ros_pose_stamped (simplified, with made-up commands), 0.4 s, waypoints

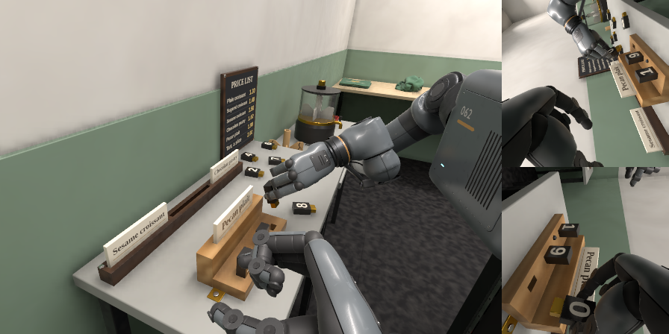R 462 -30 102, 73 -26 -63, 43 89 14, 14, tips 17 25 124, 25 66 125, 6 45 64, -14 43 57. L 471 304 189, 92 -24 -31, 16 95 -26, 27, tips 17 -16 124, 26 -77 125, 6 -44 75, -13 -41 66. Camera 438 497 412, 13 -89 -45, -98 -17 5
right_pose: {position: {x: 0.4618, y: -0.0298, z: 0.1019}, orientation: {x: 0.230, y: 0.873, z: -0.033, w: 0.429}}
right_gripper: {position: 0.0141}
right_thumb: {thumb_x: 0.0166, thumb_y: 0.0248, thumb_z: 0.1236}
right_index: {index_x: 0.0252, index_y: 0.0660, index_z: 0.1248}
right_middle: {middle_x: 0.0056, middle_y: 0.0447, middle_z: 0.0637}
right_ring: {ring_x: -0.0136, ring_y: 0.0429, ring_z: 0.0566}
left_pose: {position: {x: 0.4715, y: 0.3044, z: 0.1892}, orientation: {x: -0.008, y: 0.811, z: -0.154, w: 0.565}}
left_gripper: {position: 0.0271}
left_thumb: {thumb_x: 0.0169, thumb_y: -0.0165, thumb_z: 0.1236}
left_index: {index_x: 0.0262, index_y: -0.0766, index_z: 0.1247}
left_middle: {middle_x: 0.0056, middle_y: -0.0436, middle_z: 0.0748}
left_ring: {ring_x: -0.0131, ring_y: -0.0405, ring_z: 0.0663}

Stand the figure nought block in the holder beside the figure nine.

right_pose: {position: {x: 0.4495, y: -0.0074, z: 0.0801}, orientation: {x: 0.192, y: 0.814, z: -0.022, w: 0.548}}
right_gripper: {position: 0.0000}
right_thumb: {thumb_x: 0.0180, thumb_y: 0.0318, thumb_z: 0.1224}
right_index: {index_x: 0.0252, index_y: 0.0595, index_z: 0.1231}
right_middle: {middle_x: 0.0056, middle_y: 0.0447, middle_z: 0.0641}
right_ring: {ring_x: -0.0136, ring_y: 0.0429, ring_z: 0.0575}
left_pose: {position: {x: 0.4714, y: 0.3044, z: 0.1892}, orientation: {x: -0.008, y: 0.810, z: -0.154, w: 0.565}}
left_gripper: {position: 0.0274}
left_thumb: {thumb_x: 0.0163, thumb_y: -0.0159, thumb_z: 0.1236}
left_index: {index_x: 0.0264, index_y: -0.0767, index_z: 0.1244}
left_middle: {middle_x: 0.0056, middle_y: -0.0435, middle_z: 0.0749}
left_ring: {ring_x: -0.0134, ring_y: -0.0409, ring_z: 0.0659}
